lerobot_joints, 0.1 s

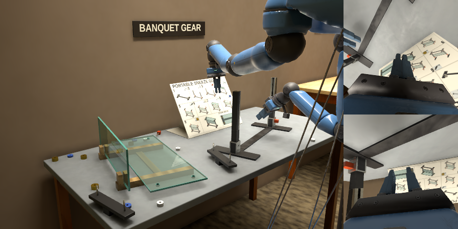R joints 8 -12 132 7 -76 -8, 490 -245 103, 70 2 -71, -2 100 1, 30. L joints -26 69 39 4 -115 -19, 645 -76 240, -15 0 -99, 72 68 -11, 5. Torso joints 551. Base. Camera -481 1079 532, 77 -58 -25, -61 -80 -2
{"right_j1.pos": 7.6, "right_j2.pos": -11.6, "right_j3.pos": 132.2, "right_j4.pos": 6.7, "right_j5.pos": -76.2, "right_j6.pos": -7.7, "right_grip.pos": 32, "left_j1.pos": -26.0, "left_j2.pos": 69.0, "left_j3.pos": 38.6, "left_j4.pos": 4.3, "left_j5.pos": -115.3, "left_j6.pos": -19.4, "left_grip.pos": 5, "t1.pos": 551.0, "forward.pos": 0.0, "left.pos": 0.0, "turn_left.pos": 0.0}

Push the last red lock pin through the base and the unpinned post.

{"right_j1.pos": 7.9, "right_j2.pos": -11.7, "right_j3.pos": 132.2, "right_j4.pos": 6.9, "right_j5.pos": -76.2, "right_j6.pos": -7.9, "right_grip.pos": 32, "left_j1.pos": -26.1, "left_j2.pos": 69.0, "left_j3.pos": 38.8, "left_j4.pos": 4.2, "left_j5.pos": -115.4, "left_j6.pos": -19.3, "left_grip.pos": 8, "t1.pos": 551.0, "forward.pos": 28.3, "left.pos": 48.7, "turn_left.pos": -2.4}
